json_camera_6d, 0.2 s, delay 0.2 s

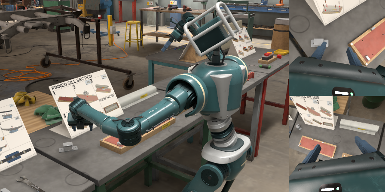R 119 -282 1917, -61 70 38, 19 -34 92, 110. L -293 154 1580, -6 52 85, 100 -2 8, 66. Base. Camera 816, -1 -94 -35
{"right": {"position": [0.119, -0.282, 1.917], "rotation": [-0.773, -0.630, -0.073, 0.189, -0.339, 0.922], "gripper": 0.110}, "left": {"position": [-0.293, 0.154, 1.580], "rotation": [-0.056, -0.852, 0.520, 0.997, -0.018, 0.077], "gripper": 0.066}, "base": [0.000, 0.000, 0.000]}

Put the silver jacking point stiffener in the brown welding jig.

{"right": {"position": [0.119, -0.282, 1.917], "rotation": [-0.773, -0.630, -0.073, 0.189, -0.339, 0.922], "gripper": 0.110}, "left": {"position": [-0.364, 0.196, 1.594], "rotation": [-0.239, -0.771, 0.590, 0.960, -0.098, 0.261], "gripper": 0.066}, "base": [0.000, 0.000, 0.000]}
